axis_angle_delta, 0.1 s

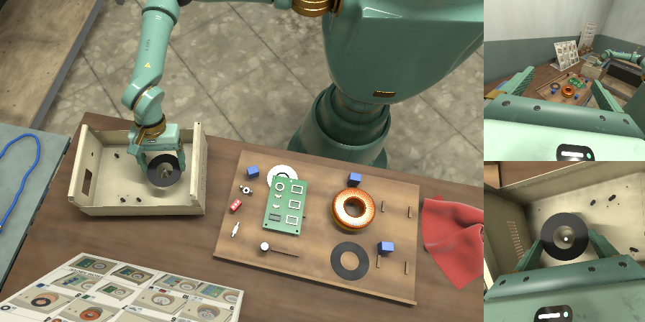R 437 -581 77, 37 4 -93, 9 -100 -1, 88. L 403 242 404, 49 -86 -13, -87 -48 -6, 110. Camera 755 -316 892, -39 -8 -92, -9 99 -4

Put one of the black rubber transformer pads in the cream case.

right position: -0.1 -0.2 -3.9; rotation: -0.45 -0.79 -0.42 0.5; gripper: 8.2
left position: 0.0 0.0 0.0
